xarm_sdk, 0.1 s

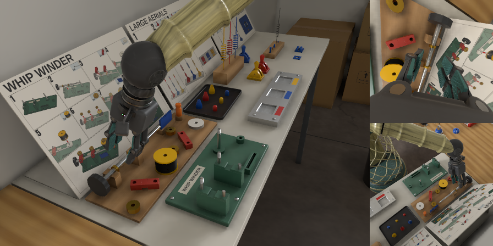R 944 179 95, 38 -2 -93, 92 -7 38, 46. Camera 557 653 537, 36 -75 -55, -91 -40 -5
arm.set_servo_cartesian([943.8, 179.4, 94.9, 157.9, -0.2, 85.9])
arm.set_gripper_position(348)

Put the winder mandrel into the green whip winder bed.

arm.set_servo_cartesian([951.7, 177.2, 65.7, 157.8, -0.3, 85.9])
